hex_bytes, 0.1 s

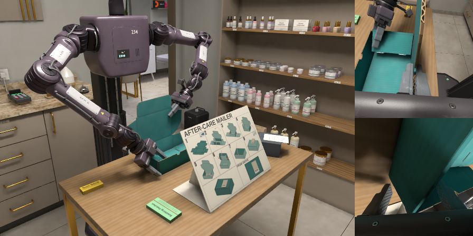R -71 609 1029, 65 74 19, 27 -46 85, 74. L -39 463 1261, -59 58 -55, -69 -2 72, 3. Base. Camera 1454, 0 36 93, 100 0 0

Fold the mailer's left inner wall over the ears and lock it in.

8107FC7FB85387285253C800800800800800800FFF800800800
